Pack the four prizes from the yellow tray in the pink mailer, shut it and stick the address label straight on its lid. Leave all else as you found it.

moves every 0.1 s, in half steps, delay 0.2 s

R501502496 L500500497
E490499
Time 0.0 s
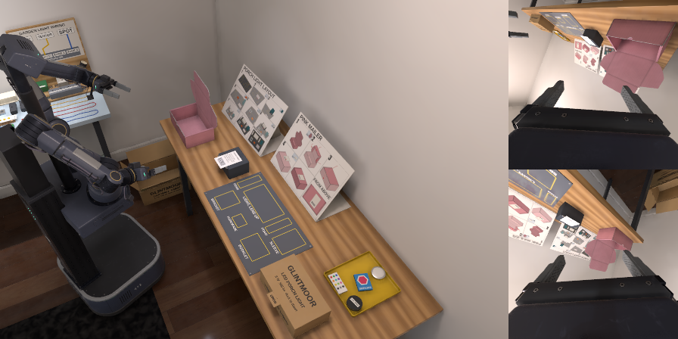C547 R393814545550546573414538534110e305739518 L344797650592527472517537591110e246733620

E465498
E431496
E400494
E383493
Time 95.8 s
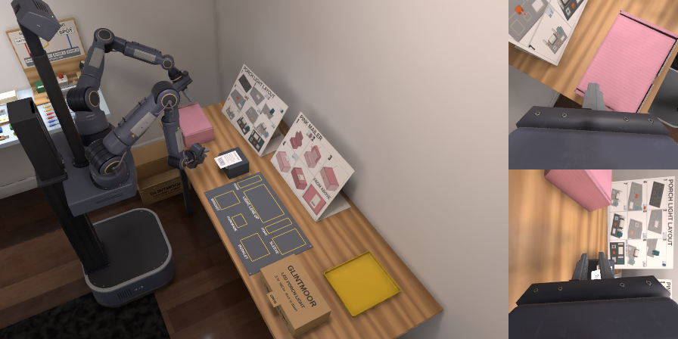C547 R444847597545546576539413530020e416743564 L416838689542587475432512428000e318757699

R538512432524492473500 L512492481506534518500
R527510449527490475500 L513494482505534519500
R516504467526490476500 L512494484504532517500
R505500484519492484500 L508496486503524511500
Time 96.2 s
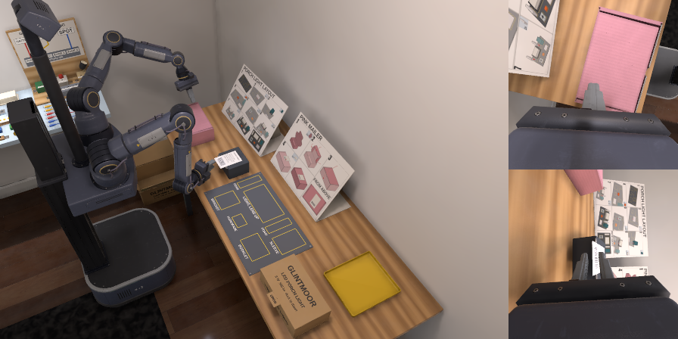C547 R452850583547520586518402513020e428761553 L420837685520593469413502450000e330759697

R501498494511496493500 L501496494501512506500
L498498496
R498500499
hold
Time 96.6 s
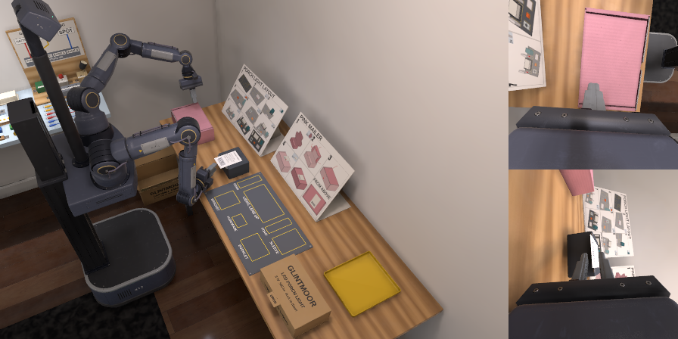C547 R452849582546511588512401506020e431768550 L420836684514594468409499458000e336760696

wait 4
R501502498 L498500499
hold
hold
L499498497
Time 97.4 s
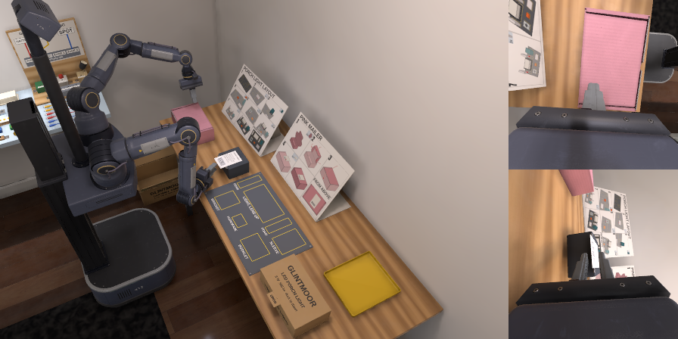C547 R452850582546511588513401506020e431768550 L420836684514594469409500458000e336760696

hold
R501500506
R510502518
R517504529e493500526
R518506532
R512504526
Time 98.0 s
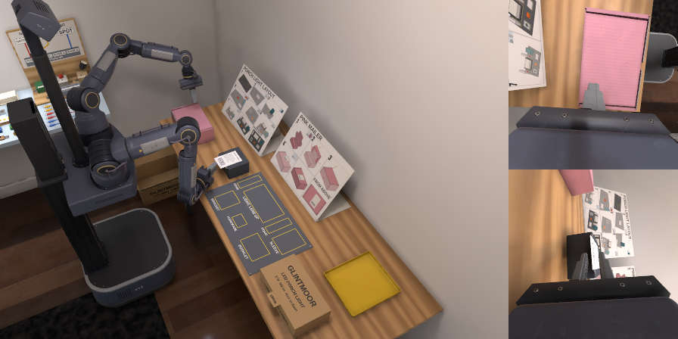C547 R454850585546511588512401506020e430768552 L420836685514594469409500458000e336760695

hold
hold
hold
R499500497500500500480
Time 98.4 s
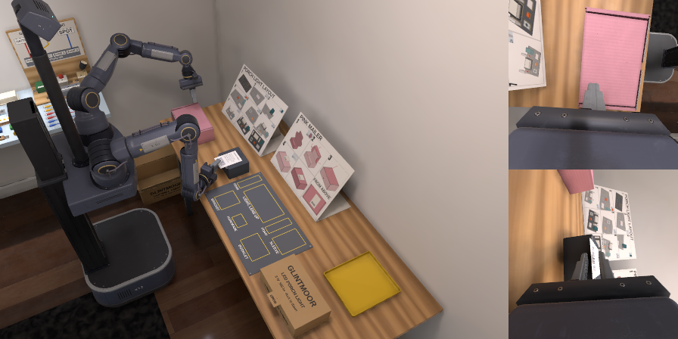C547 R456851589546511588513401506020e430768554 L420836685514594469409499458000e336760695

hold
hold
hold
hold
hold
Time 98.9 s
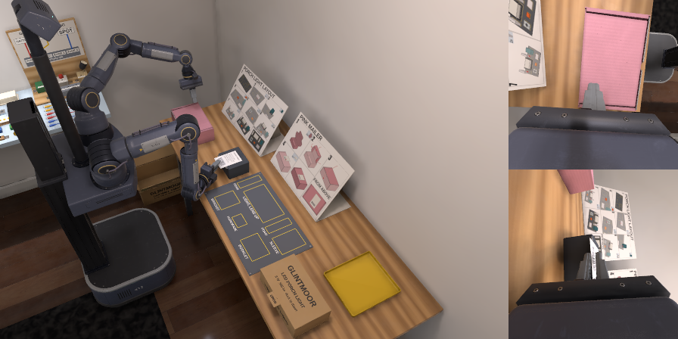C547 R456850589546511588512401506001e430767554 L420836685514594469409500458000e336760695

hold
hold
R490496494498500503500
R481488488497500505500
R474476484496500507500
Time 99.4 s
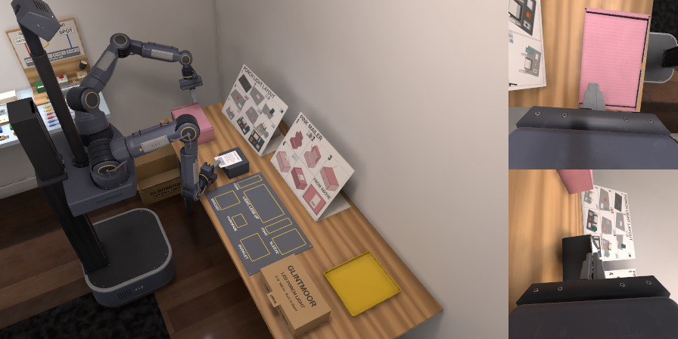C547 R456850589546511588512401506000e430767554 L420836685514594469409499458000e336760696

R478466486497500505500
R479460489500500504500
R481458488500498504500 L499500497
R481456488
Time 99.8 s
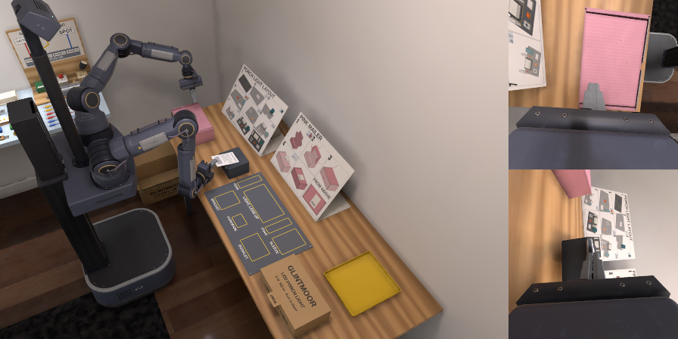C547 R452845587546515588516402509000e428759553 L420836685514594469409500458000e336760696

R480458495499500502500
R472466527499500502500
R464478562
R458484587e465476561
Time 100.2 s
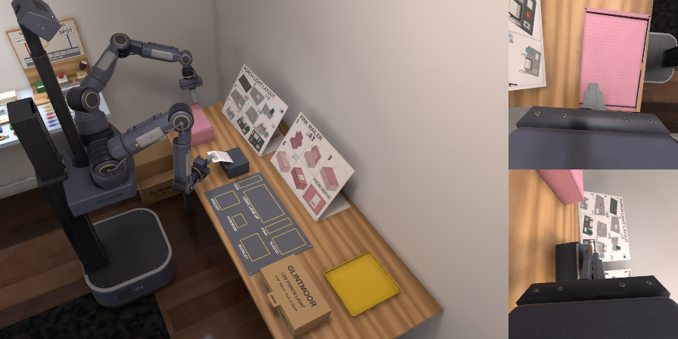C547 R448836586545517588518402509000e424749554 L421836685514594469409499458000e336760695

R457490593
R453492598
R455490599
R456490595499500502500
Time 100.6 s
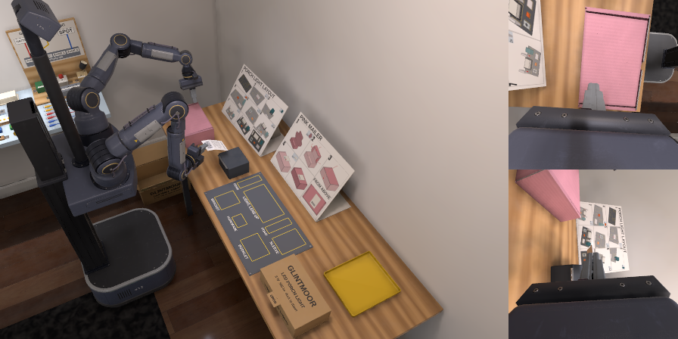C547 R438832608545517588518402510000e417745565 L420836685514594469409499458000e336760695

R453490595
R452490597
R452492597
R454496594500502500500
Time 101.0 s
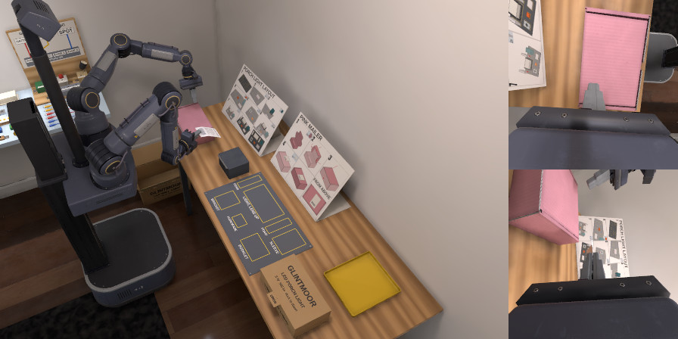C547 R430831627545518588519402510000e408742576 L421836685514594469409499458000e336760695

R452498597
R450502596501504498500
R452508590501504498500 L500500493
R450520582500504500500 L508500479
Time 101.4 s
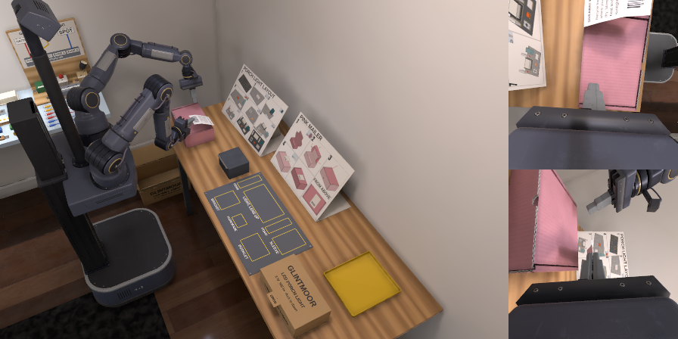C547 R419830650546517587519402509000e398742587 L420836685514594469409500458000e336760695

R454532563500504500500 L513498468
R461542530 L511498471
R471544501
R480544490
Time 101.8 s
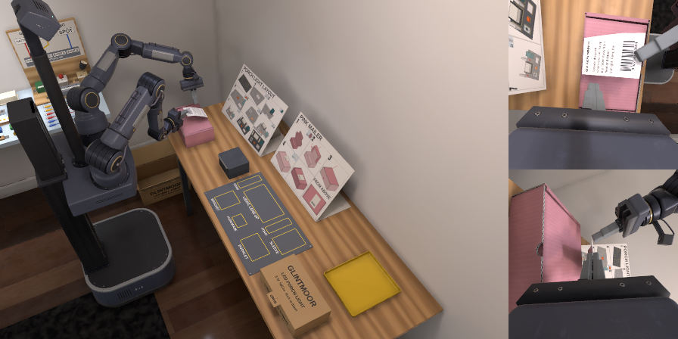C547 R410835664548517586519402509000e390750597 L422836681514594469409500458000e338760694

R485540491
R491524492
R496510495
hold
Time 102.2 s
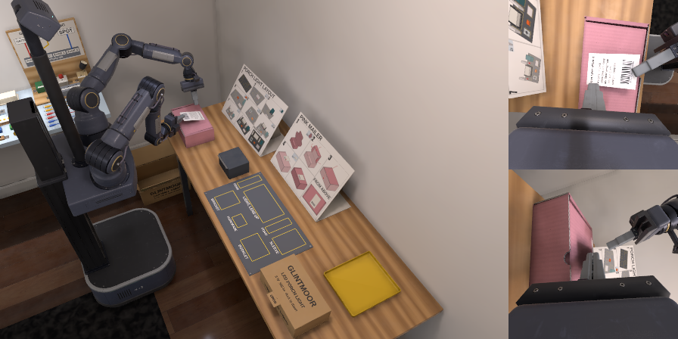C547 R406844663548517586519402509000e389757600 L423836680514594469409500458000e338760694

hold
R499498497 L511518471
L521538447
L521548443
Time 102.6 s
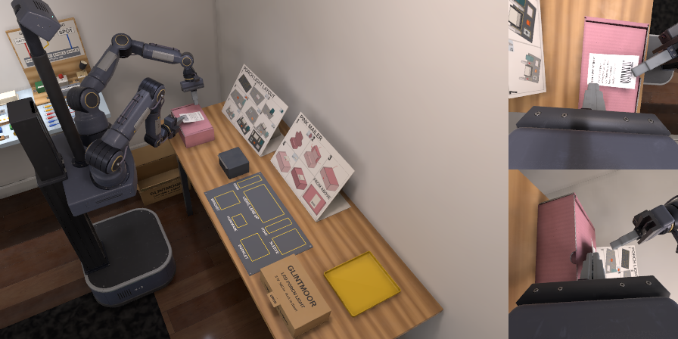C547 R406844663548517586519402509000e389757600 L423836680514594469409500457000e339760694

L516544458
L508536476
R499500497502500501512 L502528489
L498518496
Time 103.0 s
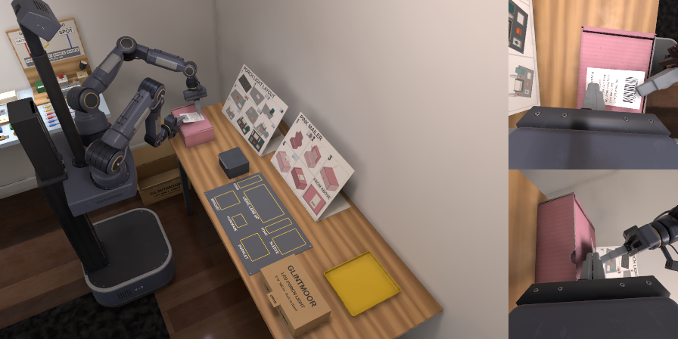C547 R406844663548517586519402509000e389757600 L427846670514594468409499458000e345764692

R498500496500500500500
hold
hold
hold
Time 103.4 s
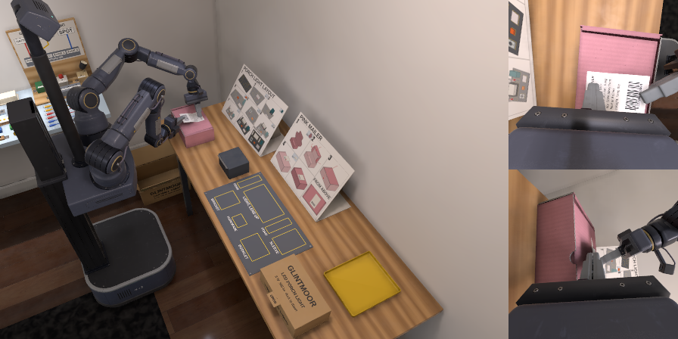C547 R406844663548517586519402509006e389757600 L427848670514594468409500458000e345765693

hold
hold
R472496485503486502500 L498506499
R444498473506470506500 L499504497
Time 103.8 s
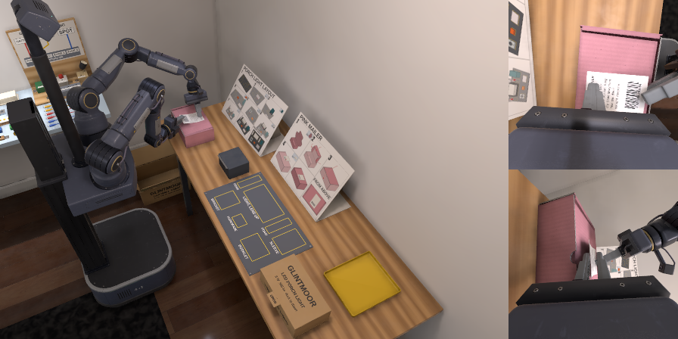C547 R406844663548517586519402509012e389757600 L427848670514594468409500458000e345765693

R439510469506466506500
R452528475505470508500
R477548488502482508500
R503558499500492504500 L497504498
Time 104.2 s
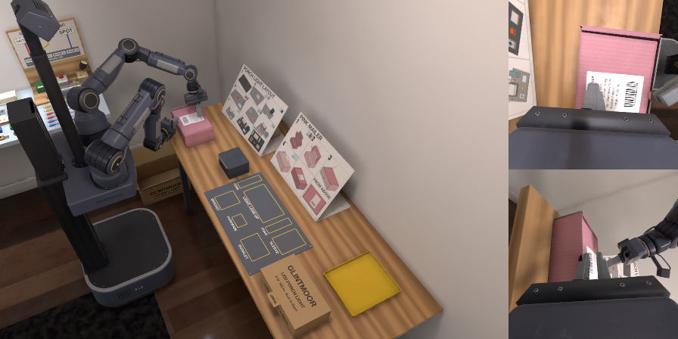C547 R395847658528516595521403510012e391760601 L427848670514594468409499458000e345765692

R508540503499496502500 L482504491
R506514499 L467504484
L457506478e475502513
L455504477
